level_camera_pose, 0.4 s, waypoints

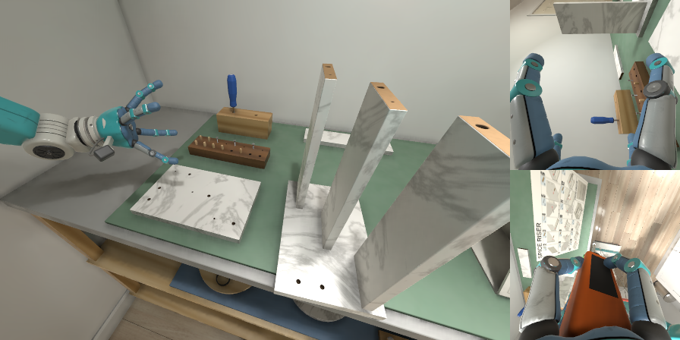R 552 -157 -47, 0 100 1, -77 0 -64, 38, tips 0 -28 121, 26 0 122, 0 23 122, -26 0 122. L -188 199 385, 95 0 30, 21 72 -67, 126, tips 0 86 115, 86 0 115, 0 -86 115, -86 0 115. Base. Head 16 41. Camera 383, 0 66 75, 100 0 0
R638461238500600501423500436038t500500500i500500500m500500500r500500500 L453550346595500530521572433126t500500500i500500500m500500500r500500500 B500500500 E500500

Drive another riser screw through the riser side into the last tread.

R638464238500600501423500436023t500536475i453501455m500454456r547501457 L453553346i501500500 E499500
